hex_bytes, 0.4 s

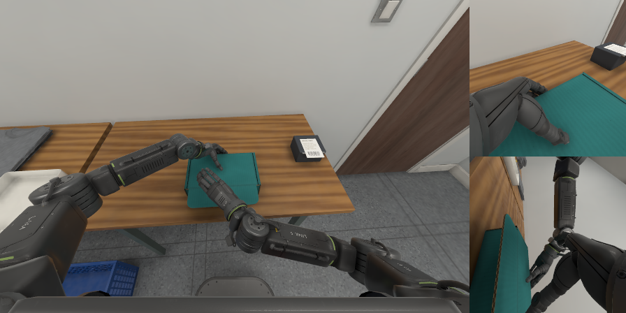R -55 492 283, -6 60 80, -81 -49 31, 81, tips 13 -31 89, 18 110 90, 3 111 91, -10 111 88, -25 103 72. L -49 552 438, 56 80 -21, -15 -14 -98, 81, tips 15 7 103, 18 -89 104, 4 -90 106, -11 -90 102, -23 -87 86. Base. Head 0 50. Camera 639, 0 77 64, 100 0 0

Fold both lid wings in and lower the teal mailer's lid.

87E8668297FF8028300008008008008008008008008008008008008008008008007F97FE8018048077F60007E47FC802800800800800800800800800800800800800800800800800800
